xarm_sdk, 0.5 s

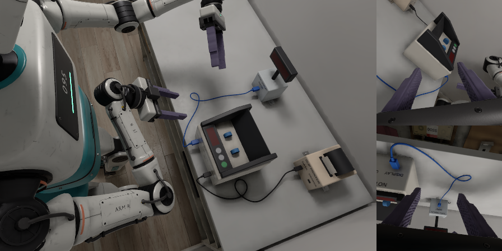R 399 62 122, 74 4 -67, -6 100 0, 75. L 554 135 215, -7 -87 -49, -56 -37 74, 75. Base. Camera 288 -298 797, 17 38 -91, 96 -27 6
right.set_servo_cartesian([398.7, 62.5, 121.9, -179.9, 48.2, -176.5])
right.set_gripper_position(501)
left.set_servo_cartesian([554.3, 135.3, 214.6, 123.3, -27.7, -21.5])
left.set_gripper_position(495)
base.move(0.0, 0.0, 0.0)

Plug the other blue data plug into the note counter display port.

finish()
